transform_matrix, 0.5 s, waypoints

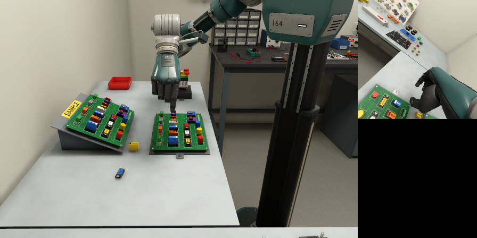R 432 -118 164, -1 0 -100, 65 76 0, 17, tips 15 24 124, 15 69 125, 6 43 74, -10 40 66, -21 39 60. Base. Camera 876 419 456, -59 -68 -44, -76 65 1
matrix: -0.762 0.648 -0.005 0.432 0.648 0.762 0.002 -0.118 0.005 -0.002 -1.000 0.164; gripper: 0.017; thumb: 0.015 0.024 0.124; index: 0.015 0.069 0.125; middle: 0.006 0.043 0.074; ring: -0.010 0.040 0.066; little: -0.021 0.039 0.060
base: 0.000 0.000 0.000

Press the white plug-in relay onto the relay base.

matrix: -0.761 0.649 -0.001 0.487 0.649 0.761 0.004 -0.051 0.003 0.002 -1.000 0.163
base: 0.000 0.000 -0.001
